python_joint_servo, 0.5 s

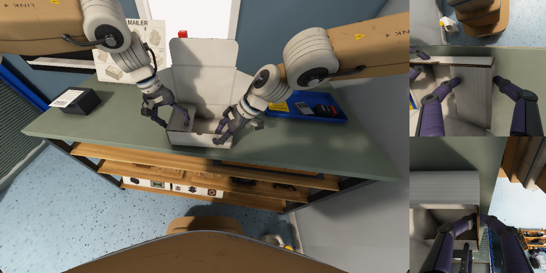R joints 118 21 -115 108 -39 13 11, 393 -38 62, 7 47 -88, -99 14 0, 0, tips 0 -5 145, 0 7 146. L joints 115 17 -107 86 -66 29 69, 437 104 82, -3 -27 -96, 8 96 -27, 61, tips 0 38 146, 0 -40 147. Torso joints 423. Base. Head 0 52. Camera 105 0 436, 62 0 -79, 0 -100 0
right.servo_j([2.054, 0.361, -2.015, 1.890, -0.673, 0.231, 0.200])
right.gripper.move(0.000)
right.move_thumb(0.000, -0.005, 0.145)
right.move_index(0.000, 0.007, 0.146)
left.servo_j([2.014, 0.299, -1.874, 1.492, -1.147, 0.511, 1.199])
left.gripper.move(0.061)
left.move_thumb(0.000, 0.038, 0.146)
left.move_index(0.000, -0.040, 0.147)
torso.move(0.423)
base.move(0.000, 0.000, 0.000)
head.move(0.000, 0.901)

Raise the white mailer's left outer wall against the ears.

right.servo_j([2.055, 0.359, -2.014, 1.891, -0.674, 0.231, 0.202])
right.move_thumb(0.000, 0.018, 0.131)
right.move_index(0.000, -0.029, 0.121)
left.servo_j([2.097, 0.041, -2.009, 1.365, -1.246, 0.554, 1.228])
left.gripper.move(0.055)
left.move_index(0.000, -0.032, 0.147)
torso.move(0.422)
